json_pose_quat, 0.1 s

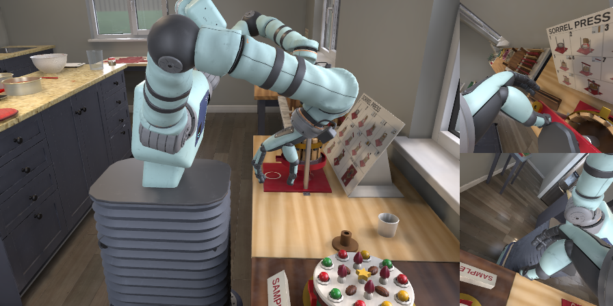R 319 -376 299, 0 0 -100, -97 25 0, 44, tips 13 11 105, 20 67 106, 6 68 106. L 479 284 303, 1 1 -100, -32 -95 -1, 50, tips 10 -12 104, 20 -74 105, 5 -74 105. Base. Camera 280 -1034 629, -7 92 -39, 100 7 -2
{"right": {"position": [0.319, -0.376, 0.299], "rotation": [0.000, -0.611, 0.792, -0.001], "gripper": 0.044, "thumb": [0.013, 0.011, 0.105], "index": [0.020, 0.067, 0.106], "middle": [0.006, 0.068, 0.106]}, "left": {"position": [0.479, 0.284, 0.303], "rotation": [0.005, -0.987, 0.163, -0.004], "gripper": 0.050, "thumb": [0.010, -0.012, 0.104], "index": [0.020, -0.074, 0.105], "middle": [0.005, -0.074, 0.105]}, "base": [0.000, 0.000, 0.000]}

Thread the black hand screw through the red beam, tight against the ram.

{"right": {"position": [0.319, -0.378, 0.298], "rotation": [0.001, -0.611, 0.792, -0.001]}, "left": {"position": [0.487, 0.257, 0.301], "rotation": [0.005, -0.987, 0.163, -0.003], "gripper": 0.056, "thumb": [0.018, -0.005, 0.104], "index": [0.020, -0.075, 0.105]}}
